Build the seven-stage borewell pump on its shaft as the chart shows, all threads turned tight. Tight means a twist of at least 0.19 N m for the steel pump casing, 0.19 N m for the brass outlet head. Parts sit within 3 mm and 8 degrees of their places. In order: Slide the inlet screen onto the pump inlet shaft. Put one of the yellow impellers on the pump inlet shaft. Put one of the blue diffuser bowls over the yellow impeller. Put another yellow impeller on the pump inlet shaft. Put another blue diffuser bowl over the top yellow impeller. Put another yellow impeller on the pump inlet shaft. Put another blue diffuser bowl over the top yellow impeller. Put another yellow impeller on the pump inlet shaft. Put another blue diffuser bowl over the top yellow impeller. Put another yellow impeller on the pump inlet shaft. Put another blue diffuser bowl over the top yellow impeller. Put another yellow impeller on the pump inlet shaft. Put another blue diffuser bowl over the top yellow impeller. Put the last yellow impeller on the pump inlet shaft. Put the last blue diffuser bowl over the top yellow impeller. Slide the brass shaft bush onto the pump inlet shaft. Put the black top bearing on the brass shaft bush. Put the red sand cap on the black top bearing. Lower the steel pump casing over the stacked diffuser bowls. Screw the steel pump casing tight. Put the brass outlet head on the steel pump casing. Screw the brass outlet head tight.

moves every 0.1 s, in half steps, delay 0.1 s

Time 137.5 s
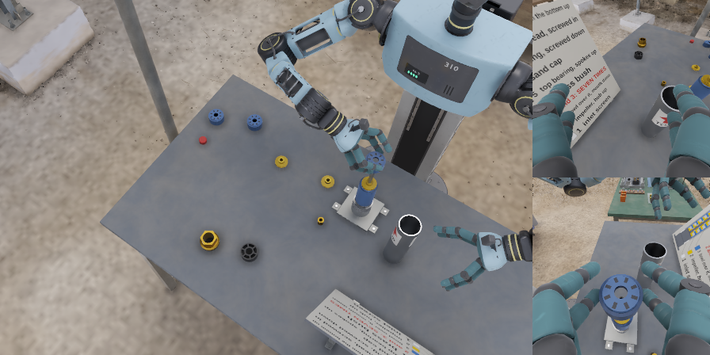C563 R561790409576550459452500412044t519469631i519530631m481531631r481468631e498791499 L594795345413550502502500600112t519566631i519434631m481434631r481566631e691798395

R501550502r500522494
R499556503
R500568504
R499578503
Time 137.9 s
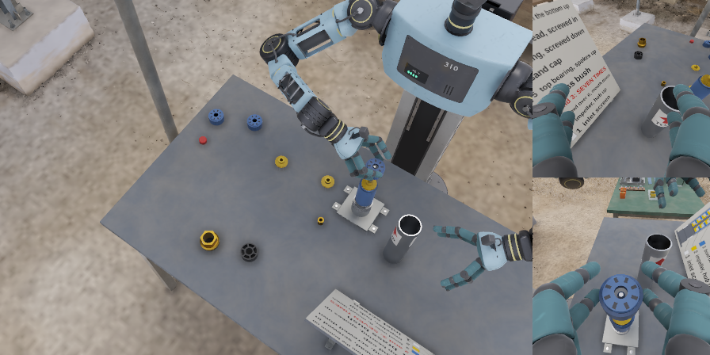C563 R562798408576550459452500412044t519469631i519530631m481531631r481469631e500794501 L594795345413550502502500600112t519566631i519434631m481434631r481566631e691798395

R499584503
R499580503m500481496r500522494
R500562504
R499540503
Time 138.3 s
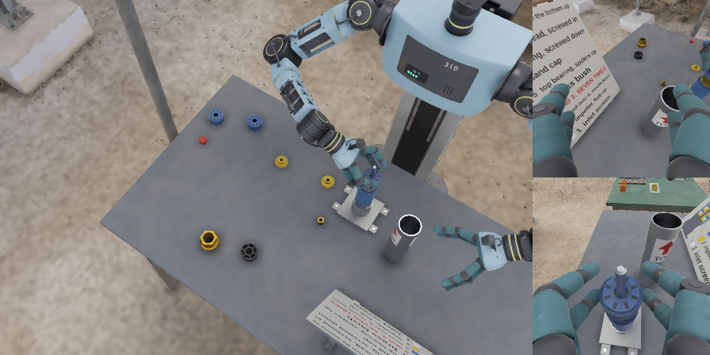C563 R562810409576550459452500412044t519469631i519530631m481531631r481469631e502798505 L594795345413550502502500600112t519566631i519434631m481434631r481566631e691798395

R501520502m500480496r500522494
hold
hold
hold
